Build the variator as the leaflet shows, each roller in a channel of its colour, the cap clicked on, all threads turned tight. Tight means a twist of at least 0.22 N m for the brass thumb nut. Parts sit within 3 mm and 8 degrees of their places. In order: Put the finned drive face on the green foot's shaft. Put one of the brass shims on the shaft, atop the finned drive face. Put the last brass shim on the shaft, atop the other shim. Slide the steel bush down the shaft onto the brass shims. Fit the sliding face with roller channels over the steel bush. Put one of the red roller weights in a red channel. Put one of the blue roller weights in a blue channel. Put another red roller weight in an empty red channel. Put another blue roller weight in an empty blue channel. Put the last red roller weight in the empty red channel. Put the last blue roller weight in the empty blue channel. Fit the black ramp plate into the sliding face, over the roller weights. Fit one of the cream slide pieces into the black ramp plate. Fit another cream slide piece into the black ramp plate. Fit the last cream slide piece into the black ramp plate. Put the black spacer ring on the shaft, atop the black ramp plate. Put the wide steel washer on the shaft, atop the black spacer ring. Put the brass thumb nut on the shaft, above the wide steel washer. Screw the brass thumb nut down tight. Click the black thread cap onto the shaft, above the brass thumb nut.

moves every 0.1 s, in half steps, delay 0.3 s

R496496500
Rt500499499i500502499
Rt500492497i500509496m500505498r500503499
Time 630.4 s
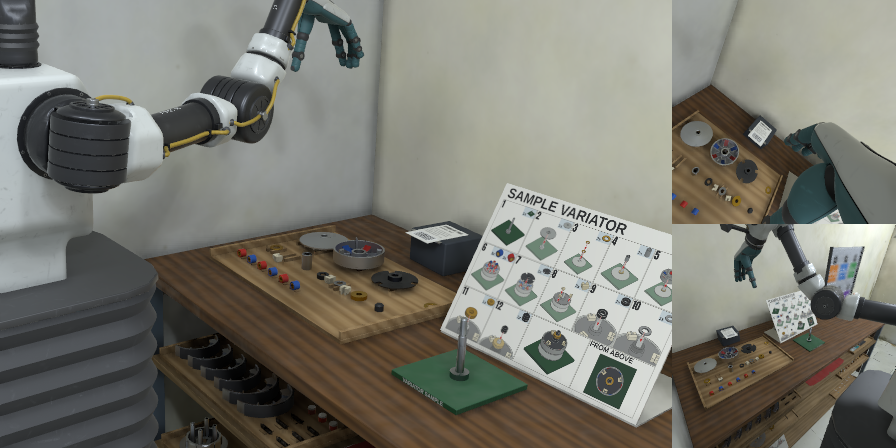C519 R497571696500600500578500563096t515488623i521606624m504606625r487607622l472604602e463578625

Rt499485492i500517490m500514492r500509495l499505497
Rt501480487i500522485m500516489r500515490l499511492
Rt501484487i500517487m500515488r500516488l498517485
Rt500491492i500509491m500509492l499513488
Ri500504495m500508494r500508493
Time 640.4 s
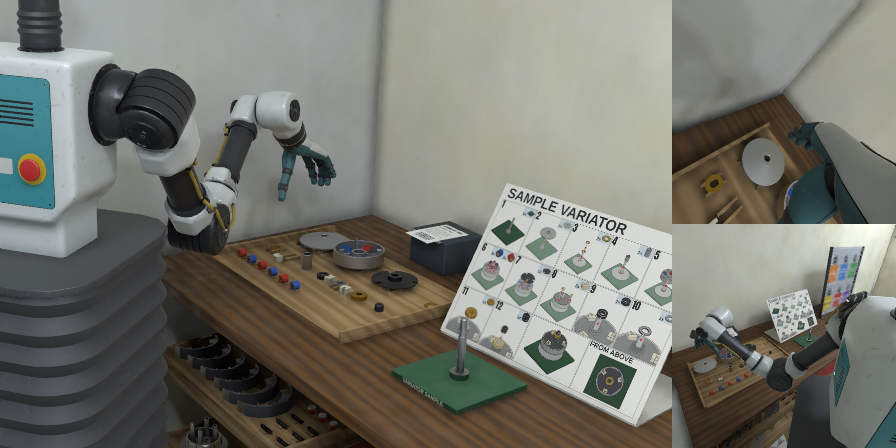C519 R488647745501600502551497586096t515479618i521615619m504616620r487616616l472613596e444641663

R548556563502528498500
R552566568502530498500
R548570563502526496500
R531568542502518496500
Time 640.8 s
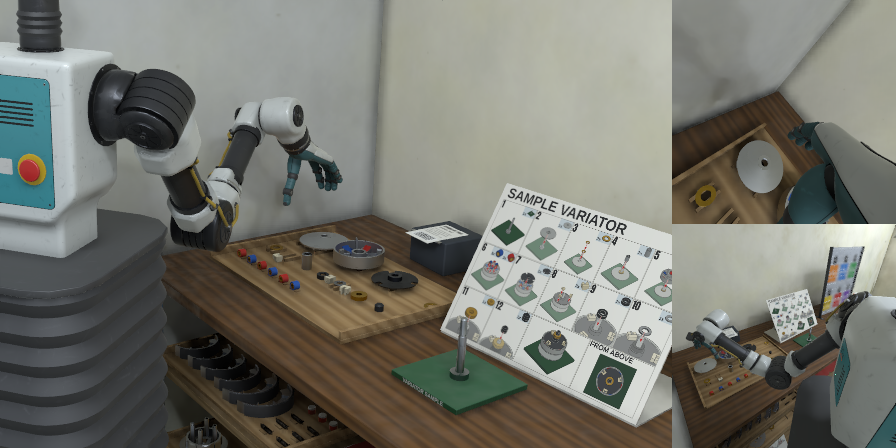C519 R492652751502600503558497582096t515479618i521615619m504616620r487616616l472613596e445639665

R515558519
R502536502
R498512498502502498500
hold
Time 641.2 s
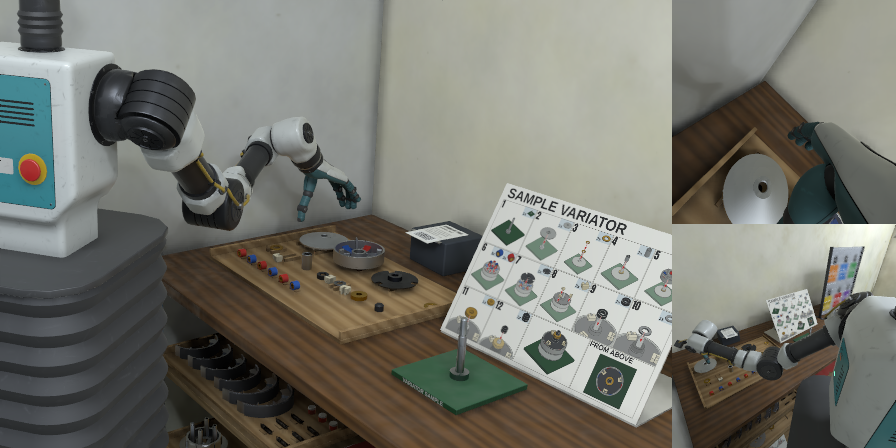C519 R501666763503600502571496570096t515479618i521615619m504616620r487616616l472613596e449631672

hold
hold
R496514500
R494530498500498500500
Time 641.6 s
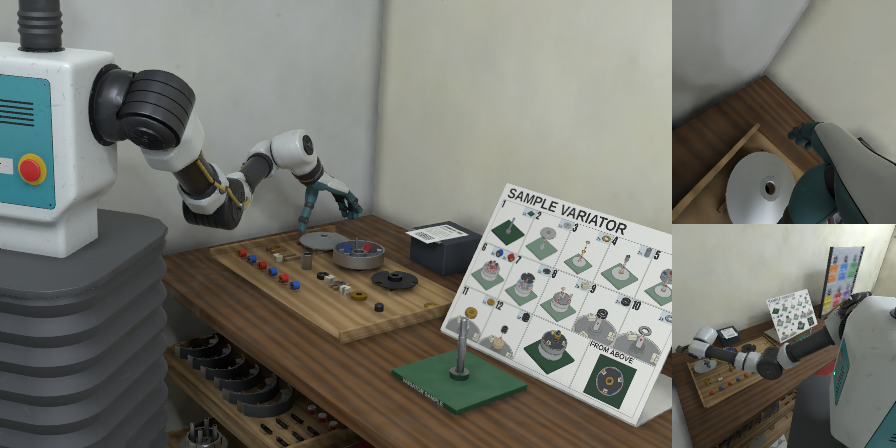C519 R502671763504600503572495569096t515479618i521615619m504616620r487616616l472613596e449632672

R492544495
R494540498
R498532500
R504516504
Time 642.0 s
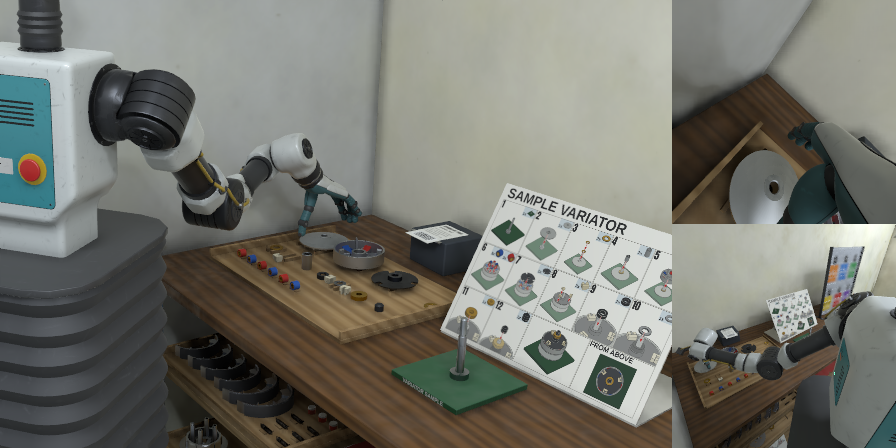C519 R501675763504600503572495570096t515479618i521615619m504616620r487616616l472613596e449632671

R504504504
hold
hold
Ri500493504m500494503r500496503l500495504
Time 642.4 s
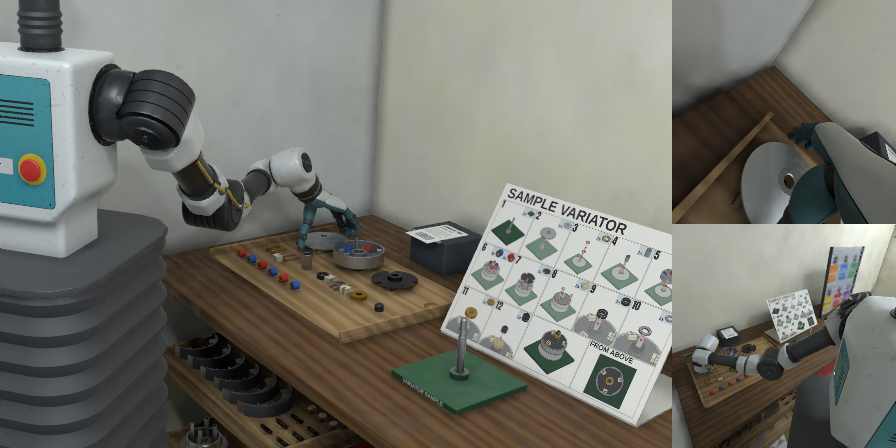C519 R502681764504600503571495570096t515479618i521615619m504616620r487616616l472613596e450631672

hold
Ri500492504m500494503r500495503l500495503
Ri500493503m500495503r500494503l500492505
Rm500495502r500494502l500495503
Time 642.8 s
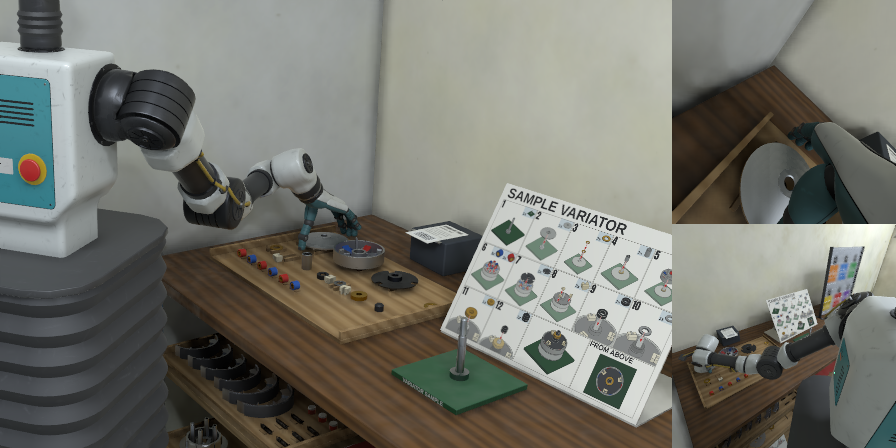C519 R502681764504600503572495570096t515478618i521612621m504613622r487614618l472611598e450631672

R498496498i500496501m500495501r500495501
Ri500495501m500495500r500496501
Rt501500500i500495500m500495500r500494500
Ri500499500m500495500
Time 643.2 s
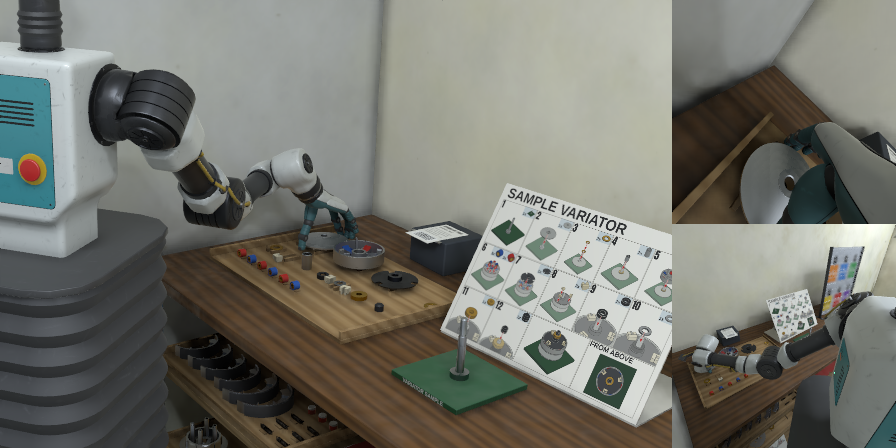C519 R502681764504600503571495570096t515478618i521604625m504607625r487607621l472603603e450631672

Ri500501500m500495500r500495500
Rm500495500r500494500
Rt500505502i500497500m500499500l501493504
Rm500501500
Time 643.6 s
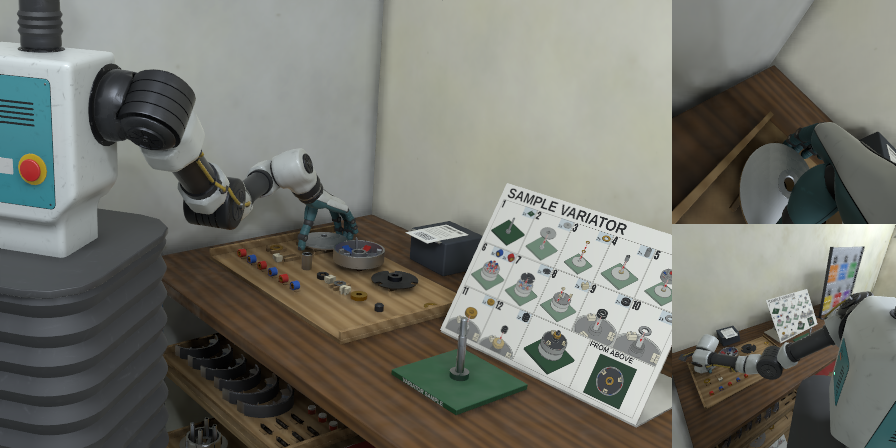C519 R502681764504600503571495570096t515478618i521600625m504600625r488600621l472603603e450631672

Rr500499500l500494503
Rt499503501m500499501
Ri500498501
hold
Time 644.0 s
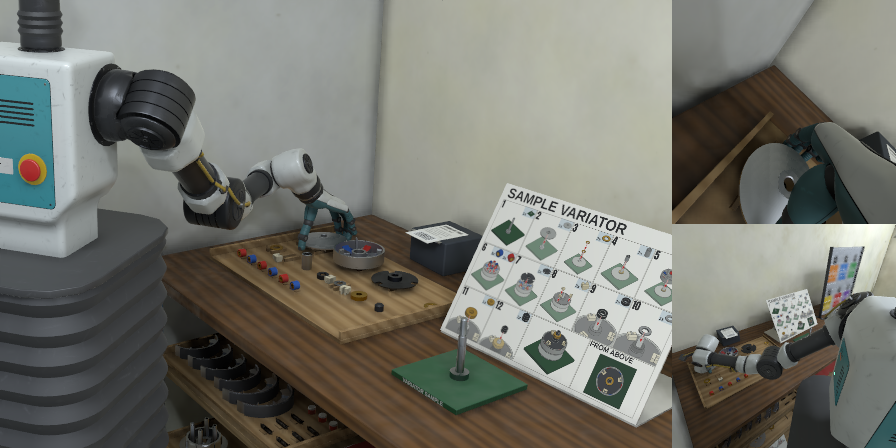C519 R502681764504600503571495570096t516479618i521599625m504600625r487596621l473597606e450631672

hold
Rt499506502i500495501m500498500r500497501
Rt498510503i500493501m500496499
R498492500t498510503i500493501
R498488500m500496500r501497500
R498488500i499492502
Rt498507502i499491502m500495501
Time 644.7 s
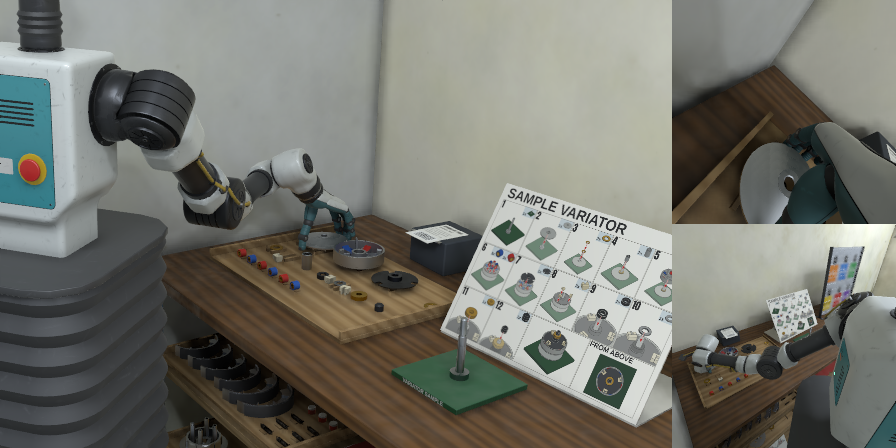C519 R502681764504600503572495570096t516481619i521599625m504600626r487596622l472594607e450631672

R496494498
hold
hold
hold
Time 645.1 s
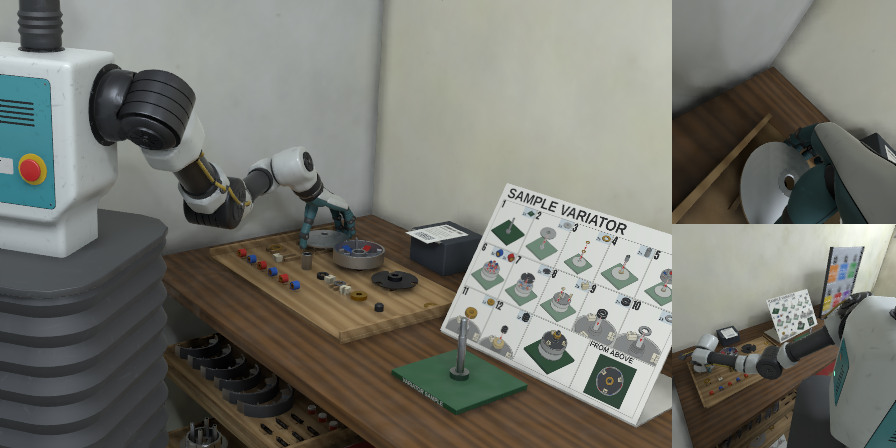C519 R502680764504600503571495570096t516482620i521600625m504600625r487597621l472594607e450631672

R498472496
R499450490
R502436470t497506501m501495500
R506442444
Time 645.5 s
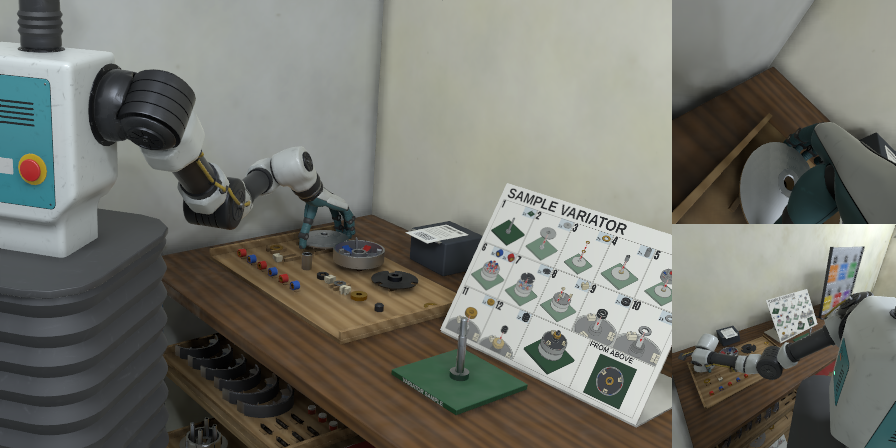C519 R502680764504600503571495570096t515482620i521600625m504600626r487597621l472594607e450631672

R509454424500498500500
R510464414
R510470412
R510470412
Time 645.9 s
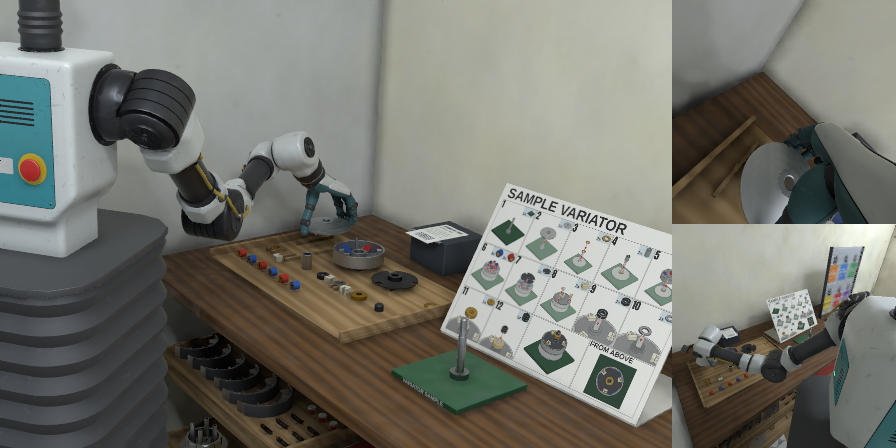C519 R503669757504600504571494570096t515481619i521600625m504600626r488597621l472594607e450636668

R510468412
R510470412
R510470412
R510470414
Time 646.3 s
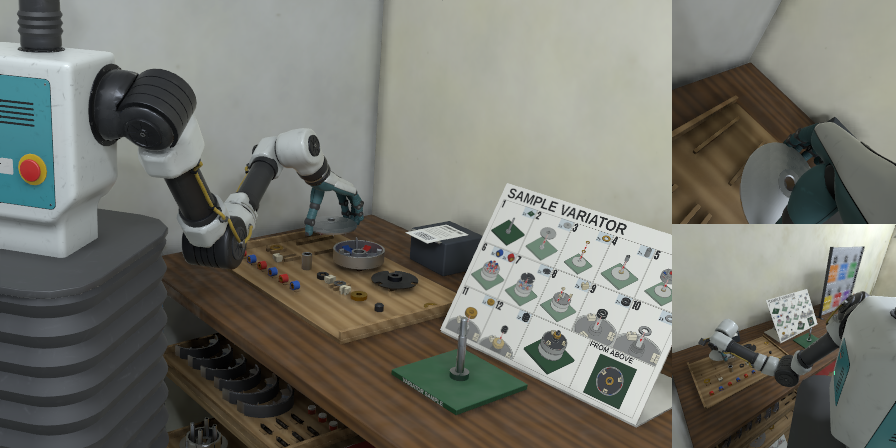C519 R506663738504600504571494570096t515481619i521600625m504600626r488597621l472594607e453646653

R509472422498498500500
R506478436t499506502r500495501
R505486462
hold
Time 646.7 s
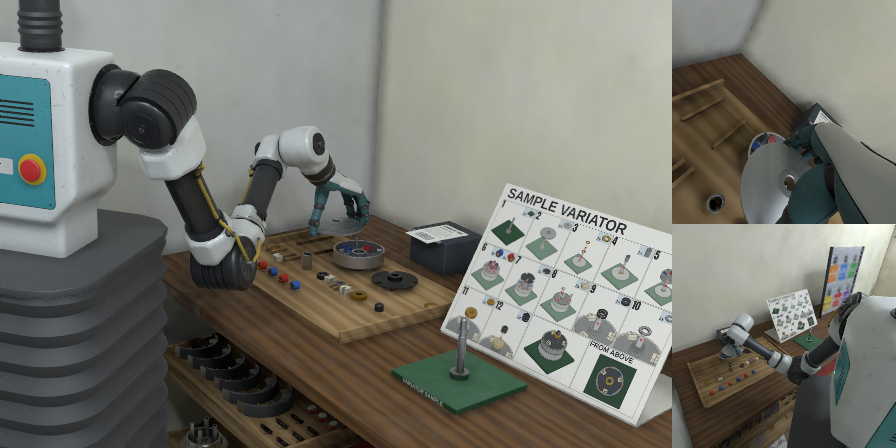C519 R508659723504600504571494570096t514481619i521600625m504600626r488597621l472594607e457650643

Rt499507502m500496500r501497500
hold
hold
B500500497
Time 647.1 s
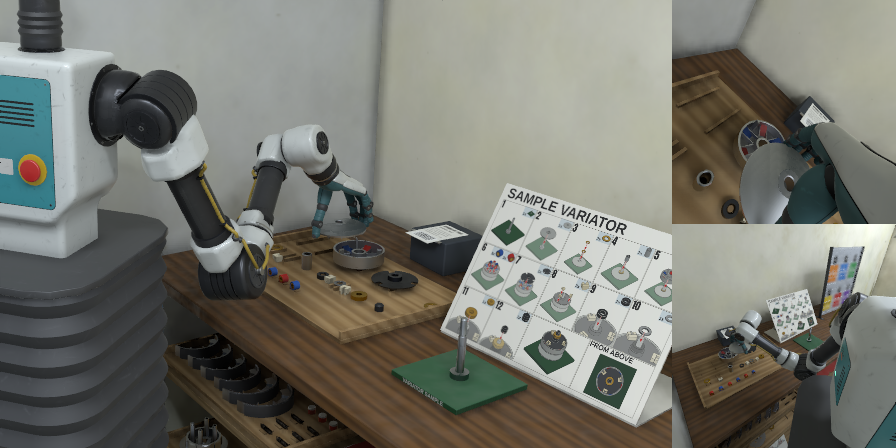C519 R509657717504600504570495571096t515481619i521599625m504599626r487596622l472594607e462651636

B500500486
B500500471
B500500457
B500500445
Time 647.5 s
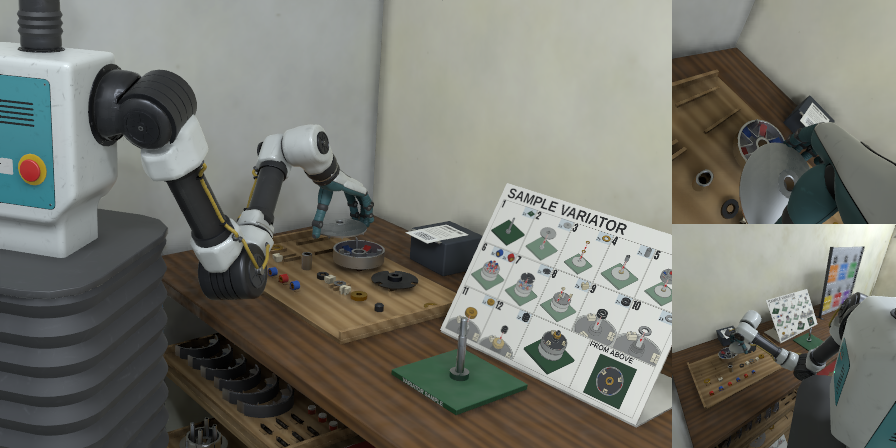C519 R509657716504600503571495570096t515481619i521599625m504599625r488597621l472594607e462651636

R496494498 B500500435
B500500429
B500500427
B500500428
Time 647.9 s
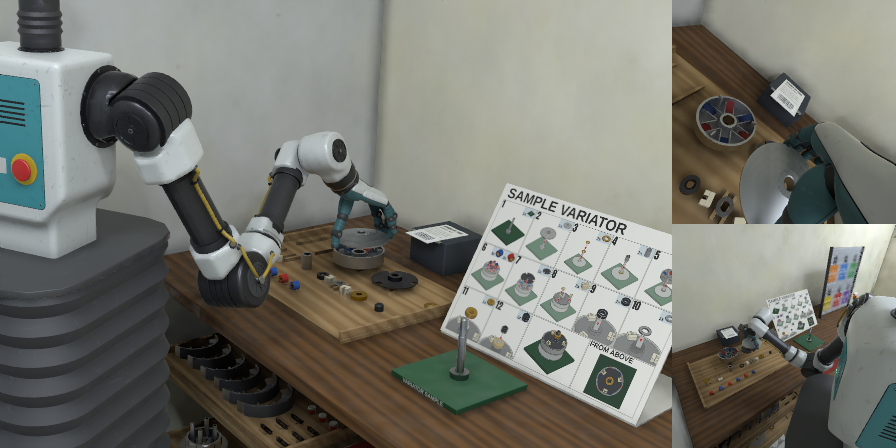C519 R524657695504600503582495558096t515481619i521599625m504599625r488597621l472594607e463651623

B500500433
B500500441
B500500451
B500500465
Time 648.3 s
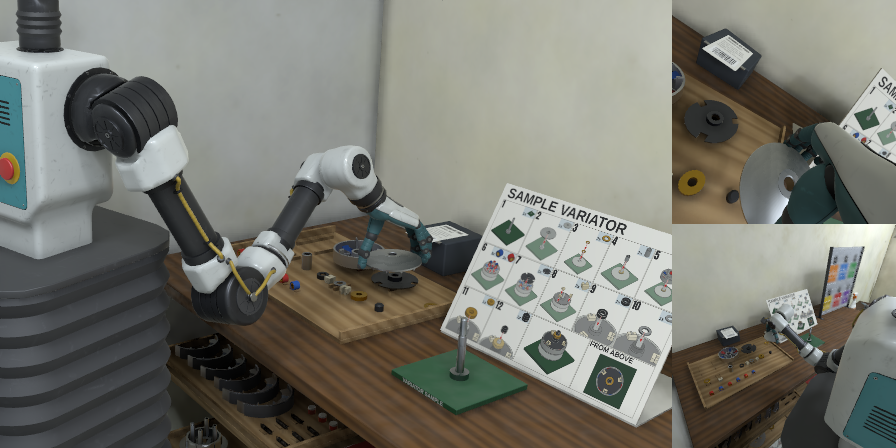C519 R536657665505600502592495539096t515481619i521599625m504599625r488597621l472594607e462651608

B500500480
hold
hold
hold
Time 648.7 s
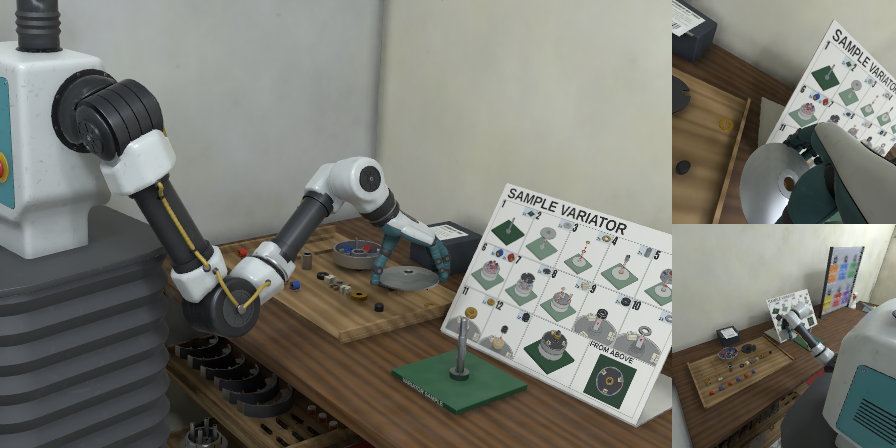C519 R540657650505600501595495529096t515481619i521599625m504599625r488597621l472594607e460651601

hold
hold
R505490482500506500500
R514484463500514500500
R524478443500520500500
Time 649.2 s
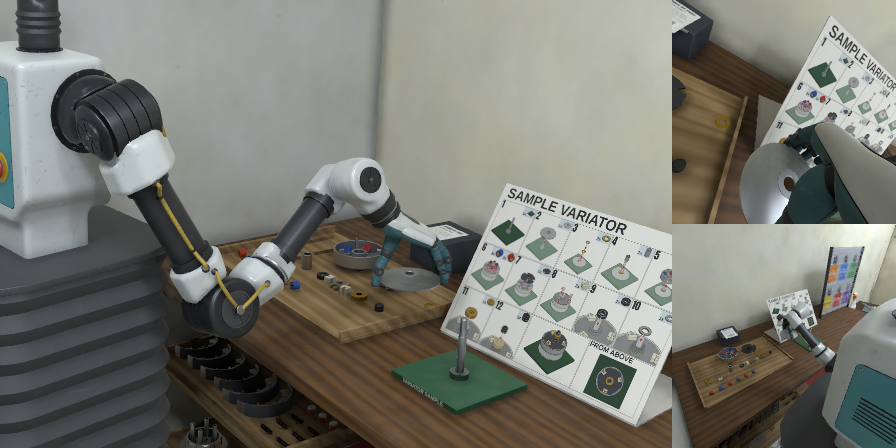C519 R540657649505600501596495529096t515481619i521599625m504599625r488597621l472594607e460651600

R528474434500524500500
R533472430500526500500
R533472430500528500500
R531474430500528500500
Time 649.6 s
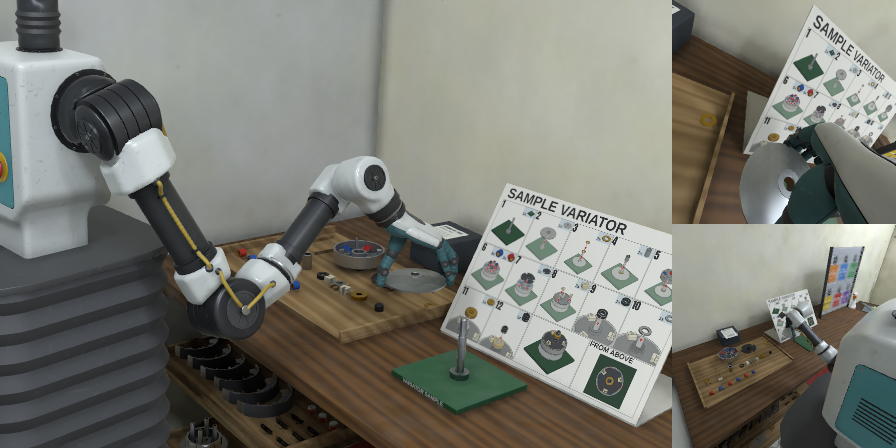C519 R543655643505600501598495521096t515481619i521599625m504599625r488597621l472594607e464650595

R531474430500526500500
R531472430498526500500
R531474430498526498500
R530482434500526498500
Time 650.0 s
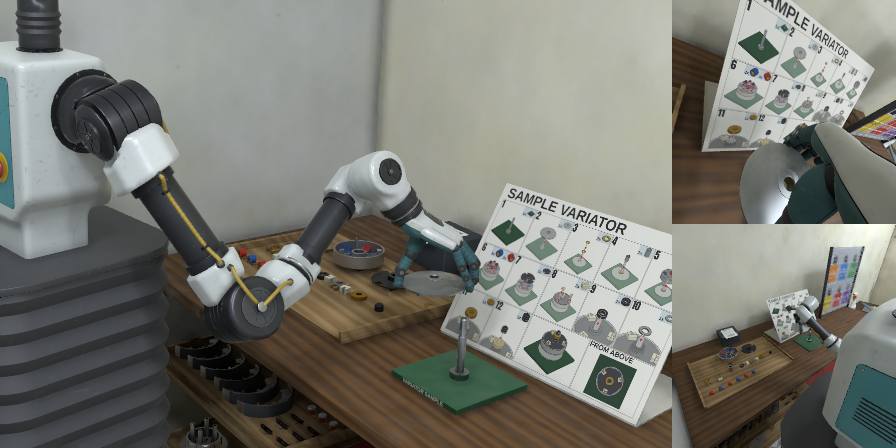C519 R551650627505600500600495501096t515481619i521599625m504599625r488597621l472594607e473643579

R528494440500524500500
R519514459500516500500
R507530478
R500526494500502500500
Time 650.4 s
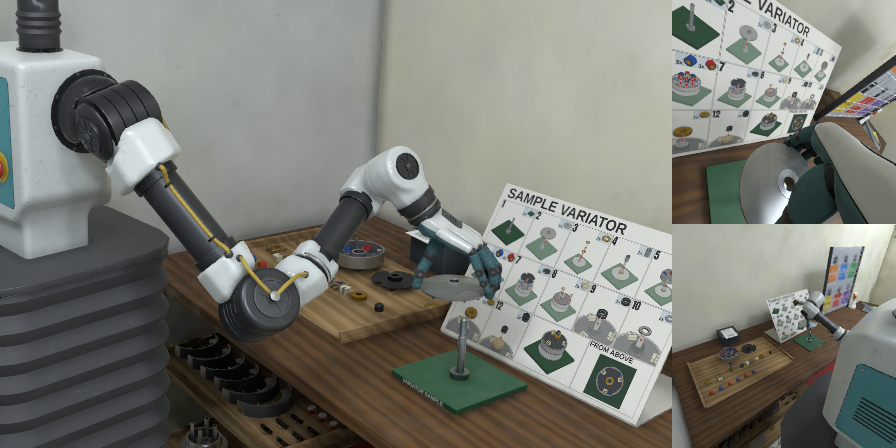C519 R557647615505600499599495485096t515481619i521599625m504599625r488597621l472594607e477637570

hold
hold
hold
R500508504
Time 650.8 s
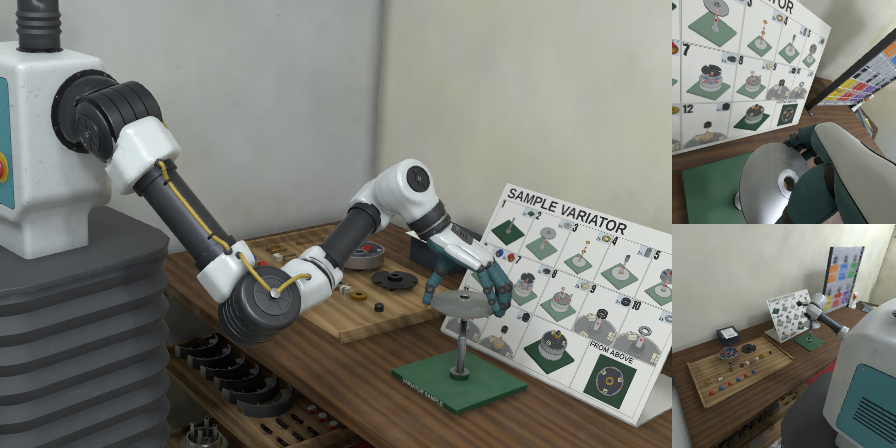C519 R560651609505600499597495478096t515481619i521599625m504599625r488597621l472594607e477636565

R502520506
R500526506
R498524502
R498524500
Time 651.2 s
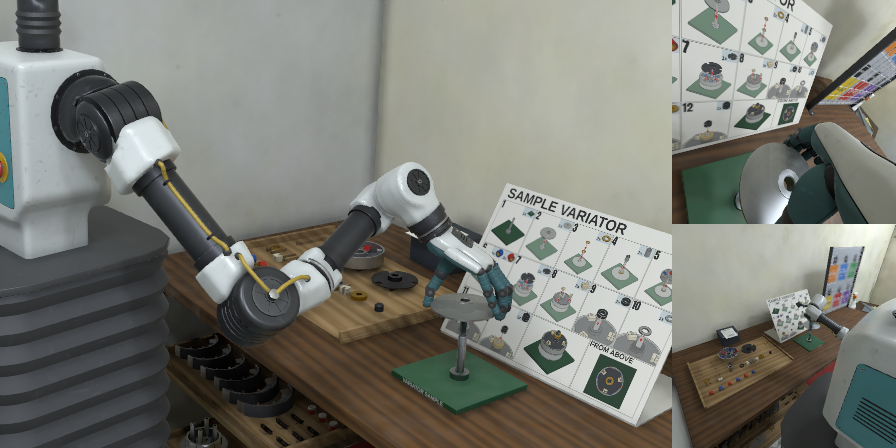C519 R560653610505600499597495478096t515481619i521599625m504599625r488597621l472594607e477636566

R498526500
R498530502
R498530502
R498530502
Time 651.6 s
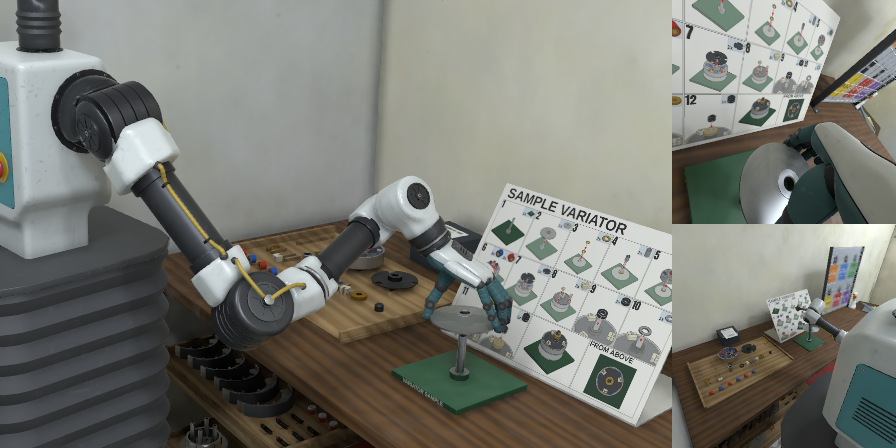C519 R561659610505600499597495478096t515481619i521599625m504599625r488597621l472594607e475638567

R496530502
R498530500
R498530500
R498530500
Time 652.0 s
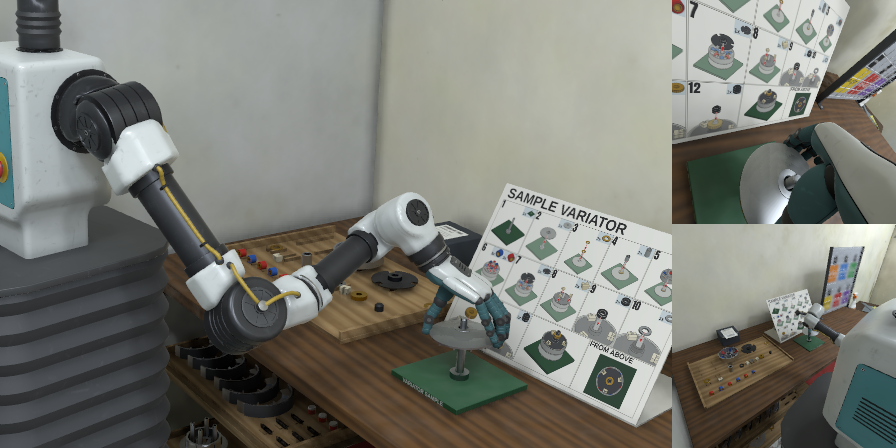C519 R561666610505600499597495478096t515481619i521599625m504599625r488597621l472594607e472641568

R496530502
R498528500
R498526502
R498516502
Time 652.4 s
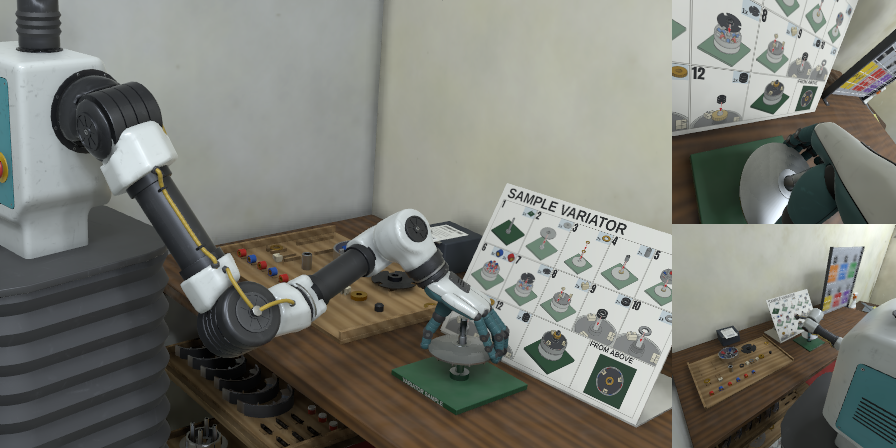C519 R560673610505600499597495478096t515481619i521599625m504599625r488597621l472594607e469643570

hold
hold
hold
Rt500504501i500496501m500498500r500498500l500501500
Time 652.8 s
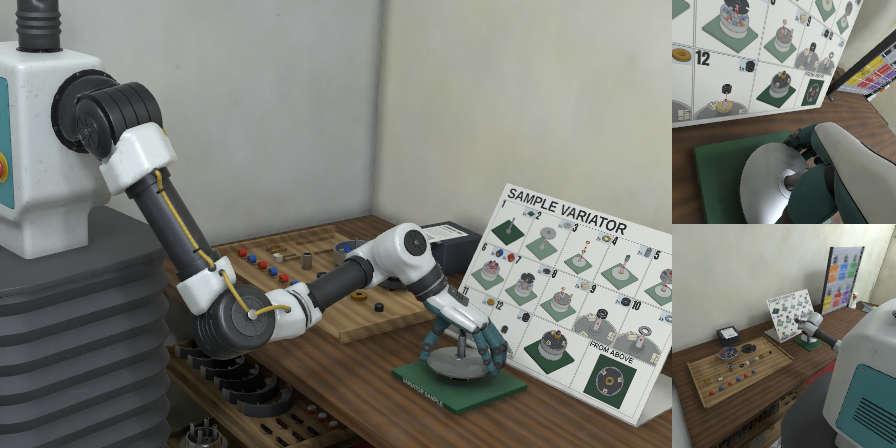C519 R561677610505600499597495478096t515481619i521599625m504599625r488597621l472594607e468645571

Rt500499500i500499500m500499500r500499500l500501500
Rt500498498i500502500m500502500r500502500l500502499
Rt498496498i500504500m500504500r500504500l500503499
Rt499493495i500512495m500512496r500512498l500507496
Rt498496498i500513494m500515494r500517495l500515491
R498496500t501503501i500510495m500511496
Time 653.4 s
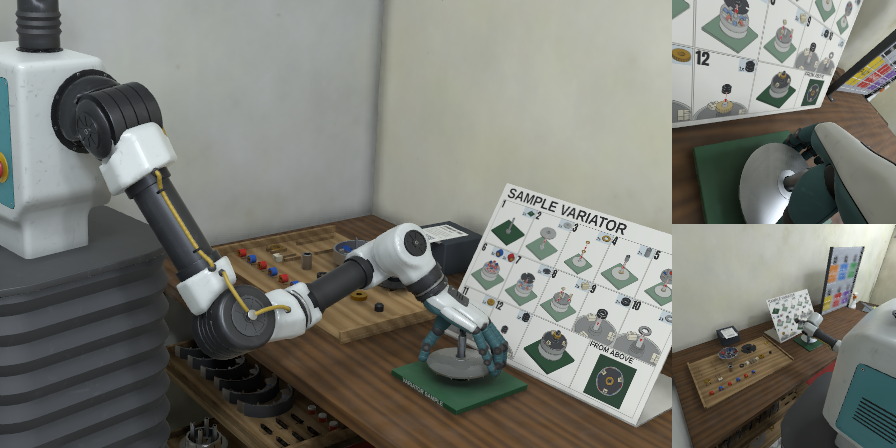C519 R561677610505600499597495478096t515479618i521602625m504601625r487598621l473594607e468645571

Rt501504502i500509495m500504498l500510493
Rt501504502i500507496l499505496
Rt501501500
hold
